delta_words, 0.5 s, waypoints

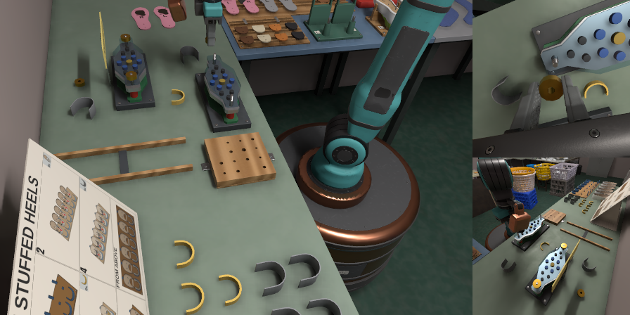R -33 604 1053, 0 100 0, 16 0 -99, 27. Camera 1512, 5 72 69, 100 -7 0

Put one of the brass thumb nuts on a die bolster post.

R right 14 down 23 near 7 ccw 12 close 13
